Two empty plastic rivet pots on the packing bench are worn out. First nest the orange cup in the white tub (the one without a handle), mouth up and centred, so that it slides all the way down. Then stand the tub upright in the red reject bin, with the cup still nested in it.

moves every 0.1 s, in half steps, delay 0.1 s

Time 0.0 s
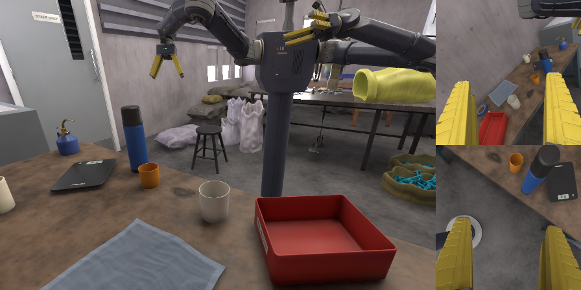C522 R440516515502590456400503502110e486451469 L570475458408514463470536588110e704498465

hold
R499500498
R497500495501502502500
R494502487502506504500e516514486
R491504476503510507500e526526476
R486506467504512509500e538534469
R485508458505516511500e547542464
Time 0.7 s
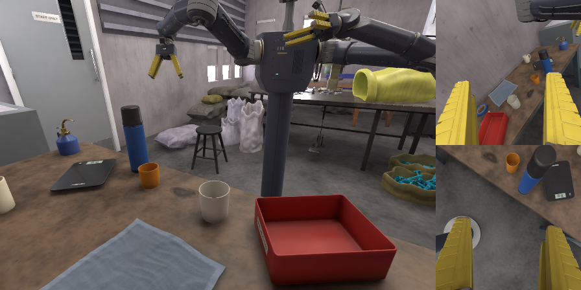C522 R438516512497591458400500507110e490454467 L570475458408514463470536588110e704498465

R485510450504520514500e556554460
R487514440502520514500e566566458
R490518432501522515500e573576459
R495524427498522514500e580586462
R501530422493522514500e585594469
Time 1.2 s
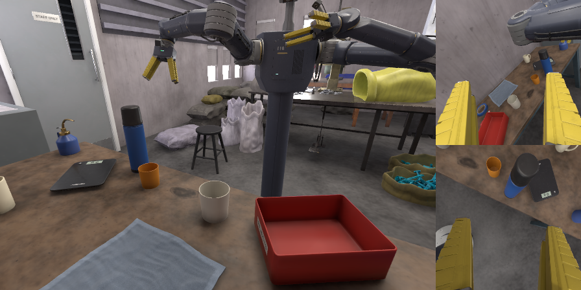C522 R435519497479591463404488524110e506470456 L570475458408514463470536588110e704498465

R508536419491520513500e590600475
R517542419488520512500e592604485
R526550419485518509500e594606493
R535556424483516506500e593606505
R541558432482514504500e588602514
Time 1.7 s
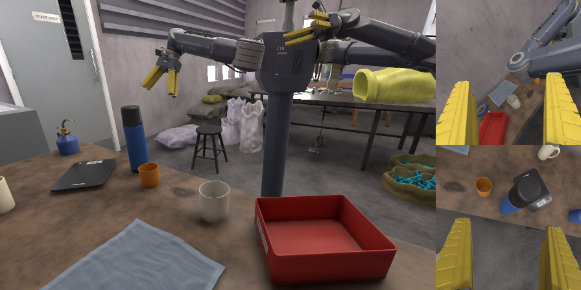C522 R438530475462584461412481544110e530498450 L570475458408514463470536588110e704498465

R544560439482512500500e585596522
R547560449481512498500e576586526
R547560458482510495500e572576530
R546554465484508494500e561566531
R542548471486506493500e552556531
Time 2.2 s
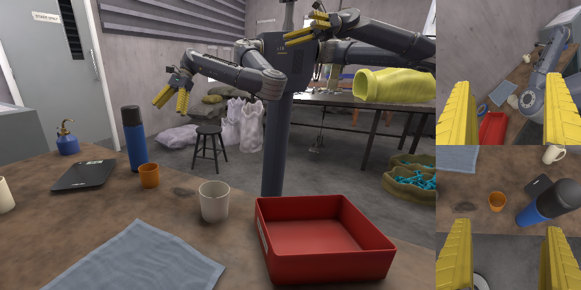C522 R450546460458578453418490557110e553523457 L570475458408514463470536588110e704498465

R535540481488506494500e541544527
R528530489491504495500e532532520
R519520493494502496500e520520515
R509510496e508510507
R504504498499500498500e501502502
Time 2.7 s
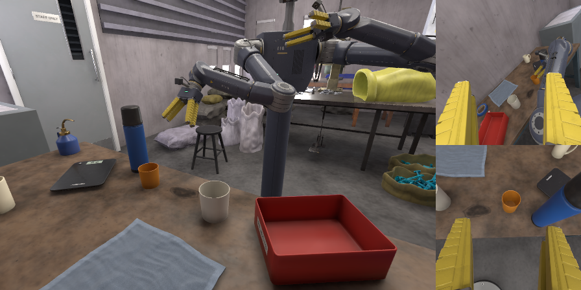C522 R459556455459575448421499562110e564534463 L570475458408514463470536588110e704498465

hold
hold
R483510482
R465522463
R449534449
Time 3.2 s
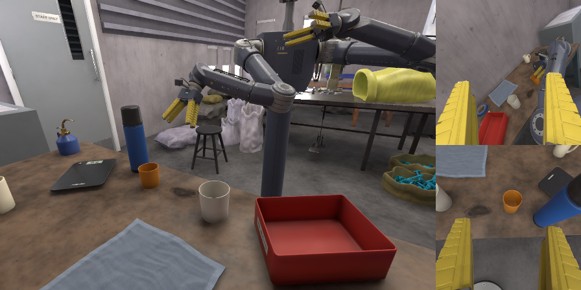C522 R458557453459575448421500562110e563535463 L570475458408514463470536588110e704498465

R442542443e456536510
R441552440
R441556440
R444558442
R449558449e461516505
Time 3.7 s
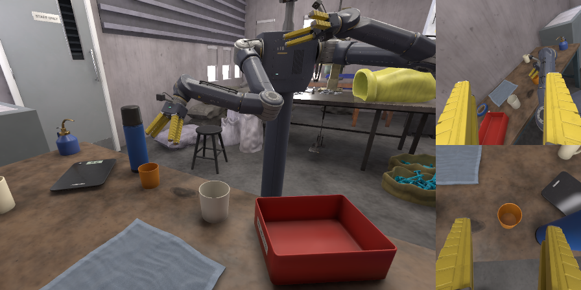C522 R443570437460575448421500562110e551543465 L570475458408514463470536588110e704498465

R462552461e470508501
R475540474
R488522488501500502500
hold
hold
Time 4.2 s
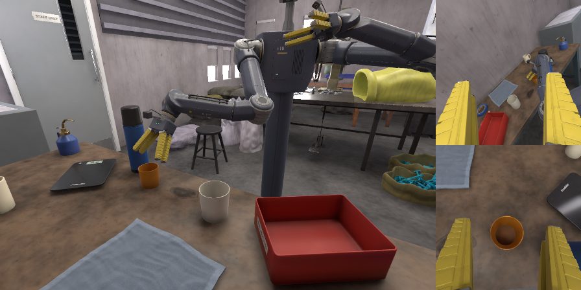C522 R434581428460575448421500562110e543547467 L570475458408514463470536588110e704498465

R500500500
R499504498500500500491
R493516490
R486532484
R486538484
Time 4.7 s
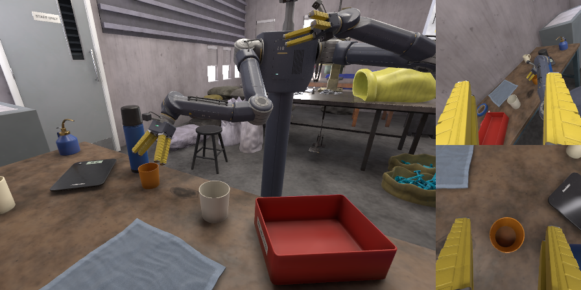C522 R433584427459575448421500562109e543548467 L570475458408514463470536588110e704498465

R492534488498500501460
R497522495
R498510501
R499502503
R500500500
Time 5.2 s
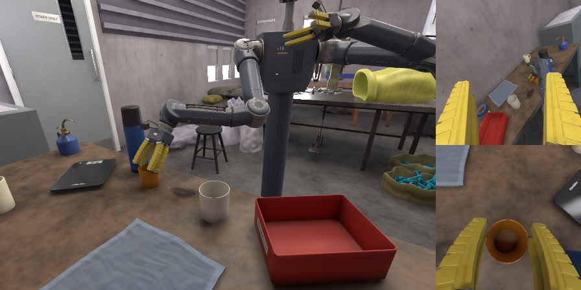C522 R431590425459575448421500561070e540551469 L570475458408514463470536588110e704498465

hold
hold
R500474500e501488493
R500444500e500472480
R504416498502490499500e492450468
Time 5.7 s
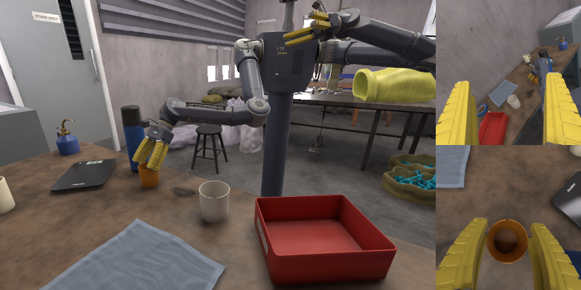C522 R431586425459575448421500561069e540550469 L570475458408514463470536588110e704498465

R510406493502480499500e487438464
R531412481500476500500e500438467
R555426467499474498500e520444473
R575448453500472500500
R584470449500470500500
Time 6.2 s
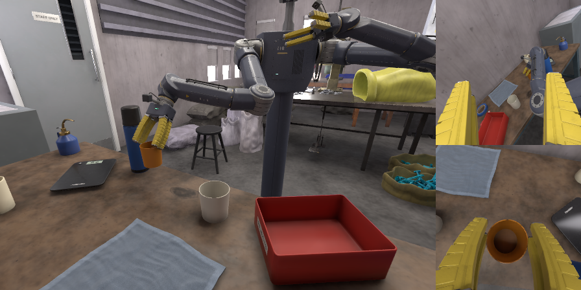C522 R440564419470575441411500545069e542536461 L570475458408514463470536588110e704498465

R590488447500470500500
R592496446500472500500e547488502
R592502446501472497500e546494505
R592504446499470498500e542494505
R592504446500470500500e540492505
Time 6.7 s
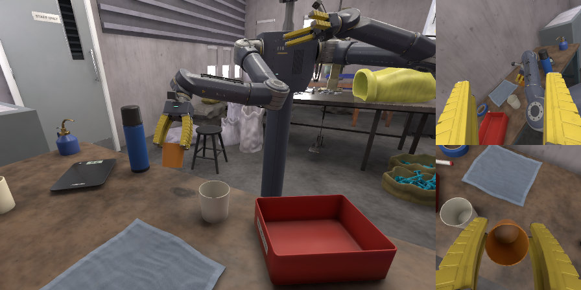C522 R465562405487575435402500519069e555531460 L570475458408514463470536588110e704498465

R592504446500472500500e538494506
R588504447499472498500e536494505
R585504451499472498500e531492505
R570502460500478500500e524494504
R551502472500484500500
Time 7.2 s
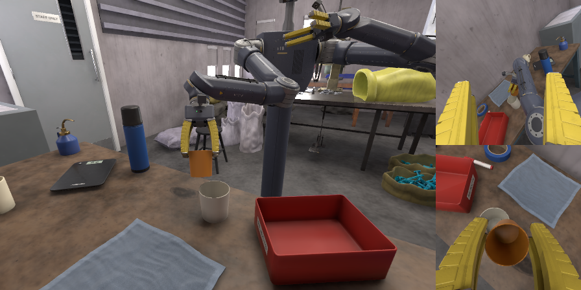C522 R489563391504575434400500493069e565529461 L570475458408514463470536588110e704498465

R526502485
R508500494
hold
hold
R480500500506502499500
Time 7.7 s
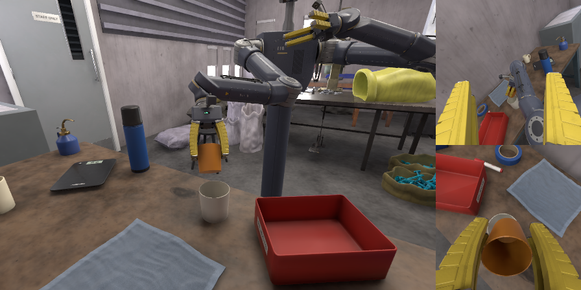C522 R494563388508575435401500488067e568528462 L570475458408514463470536588110e704498465

R462502500515506499500
R447504501522508499500
R441506501524510500500
R430510502529512502500
R425514500533512500500e417486484
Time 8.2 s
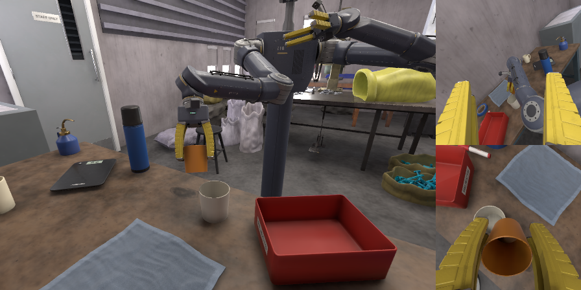C522 R482565388504585448400502495067e557525458 L570475458408514463470536588110e704498465

R425522500533514500500e408490488
R428536503533514500500
R444552502533514500500
R459566502533514500500
R478574501527512501500
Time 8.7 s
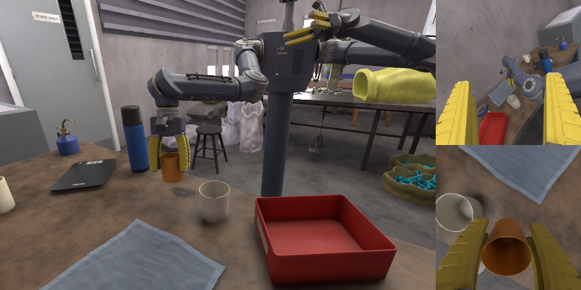C522 R463575388500598478400502508067e533522455 L570475458408514463470536588110e704498465

R492576502521508501500
R501572502512504501500
R500564500
R500552500
R502544499
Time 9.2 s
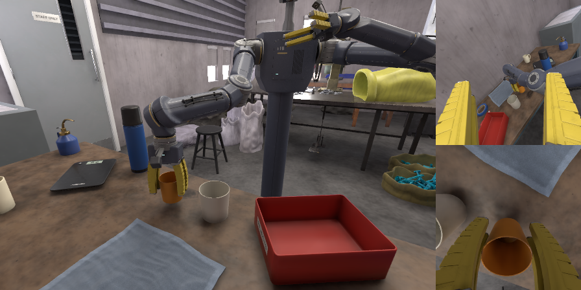C522 R461594389499600492401500514067e519526458 L570475458408514463470536588110e704498465

R502532499
R500522500
hold
R500504500
hold
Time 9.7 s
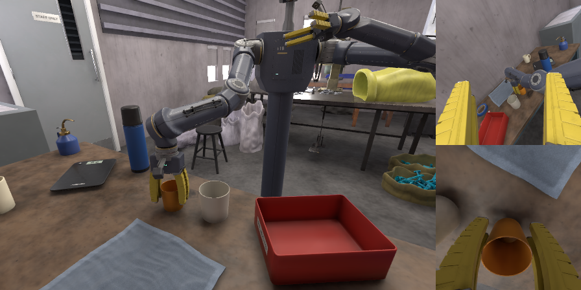C522 R461600389499600492401500514067e516530460 L570475458408514463470536588110e704498465

hold
R500498500500500500532
hold
hold
hold
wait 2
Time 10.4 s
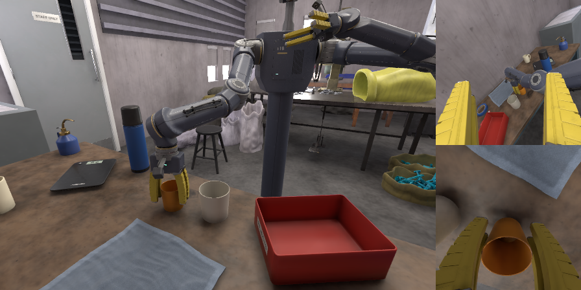C522 R462600389499600491401500514074e517530460 L570475458408514463470536588110e704498465

hold
hold
hold
hold
R500494500492500502500
R501488502481500502500e554514497
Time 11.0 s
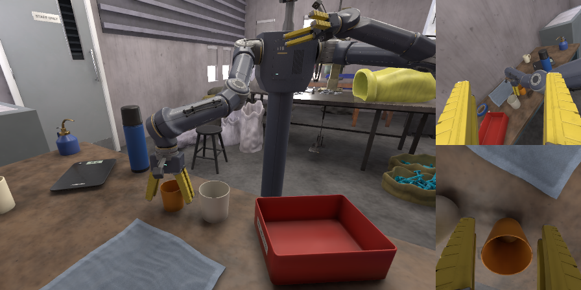C522 R462600389499600491401500514101e517530460 L570475458408514463470536588110e704498465

R502482504475500503500
R501478506471500505500
R501478506469500506500
R503478505467500505500
R501476506467500505500
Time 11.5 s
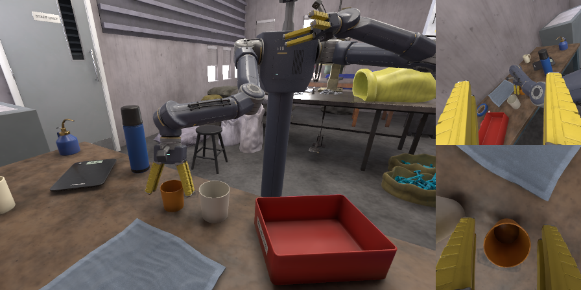C522 R462595390495595468401500514101e533535460 L570475458408514463470536588110e704498465

R501476506469500504500
R500476504469500506500
R501478506471500505500
R501482506475500503500e524520513
R499486503481500502500
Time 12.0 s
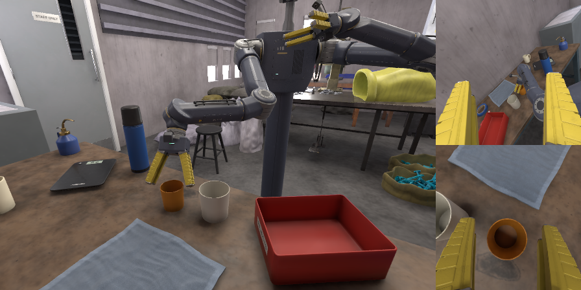C522 R462588391492581441401500514101e545540463 L570475458408514463470536588110e704498465

hold
hold
hold
hold
R499514498
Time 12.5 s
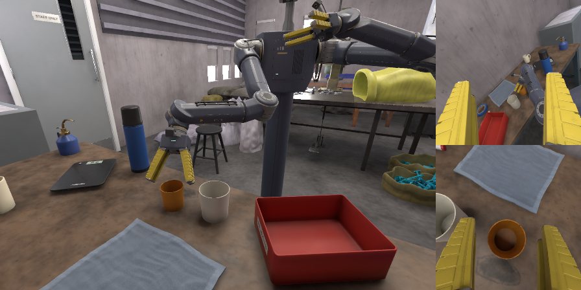C522 R462586392491575435401500514101e547542464 L570475458408514463470536588110e704498465

R499524494500500500465
R500522496
R499510498
R500502500
hold
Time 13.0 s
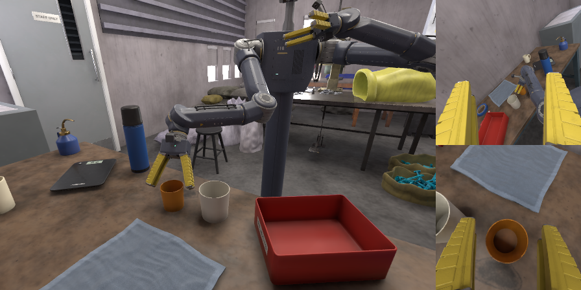C522 R462590391491575435401500514096e546544465 L570475458408514463470536588110e704498465

hold
hold
hold
hold
R500476500
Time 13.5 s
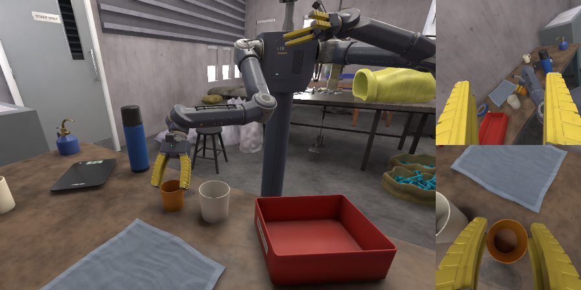C522 R462590391491575435401500514069e546544465 L570475458408514463470536588110e704498465

R500450500500498500500
R502426499500494500500
R508414498500488500500e499448474
R527414496500484500500e511448477
R548426495500484500500
